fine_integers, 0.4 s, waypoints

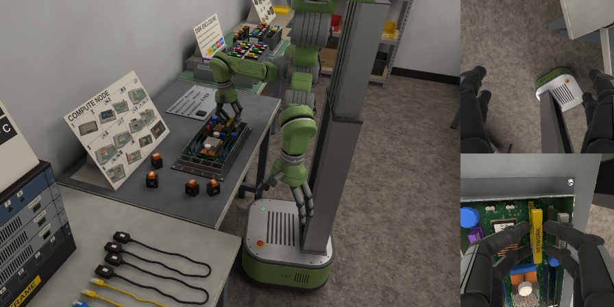R 335 4 74, -21 4 -98, -96 20 21, 16, tips 18 -16 146, 18 16 146, -18 18 146, -18 -16 145. L 115 607 179, 0 0 -100, 81 -58 0, 126, tips 18 74 147, 18 -74 147, -18 -74 147, -18 74 147. Base. Camera 197 1362 863, 8 -81 -58, -99 -13 4
33479,436,7362,18928,-23209,-2397,1559,1828,-1583,14551,1842,1577,14574,-1842,1816,14606,-1842,-1627,14496,11472,60726,17924,27910,14345,13,12610,1843,7399,14658,1842,-7407,14654,-1842,-7407,14654,-1842,7405,14655,0,0,0

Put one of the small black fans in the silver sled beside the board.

33449,524,9510,18940,-23197,-2403,2152,1828,-1838,14601,1842,1828,14624,-1842,1970,14608,-1842,-1777,14646,11461,60731,17912,27904,14343,34,12610,1843,7399,14658,1842,-7407,14654,-1842,-7408,14654,-1842,7405,14655,-4,3,0
